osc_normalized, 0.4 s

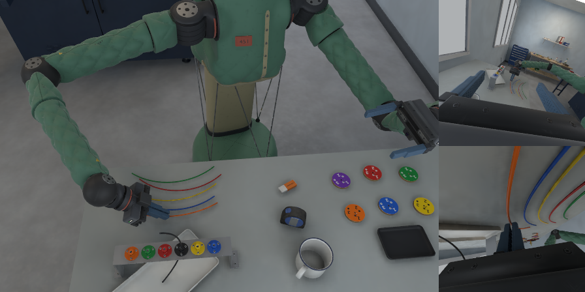R 721 -470 35, 18 70 -69, -97 25 0, 4. L 822 65 354, -3 -100 -7, -100 3 8, 110. Camera 1207 -436 942, -60 17 -78, 27 96 0

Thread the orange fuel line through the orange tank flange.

[0.004, 0.029, 0.197, 0.001, -0.005, 0.303, 0.99, -0.004, 0.001, 0.003, 0.000, 0.000, 0.000, -1.00]
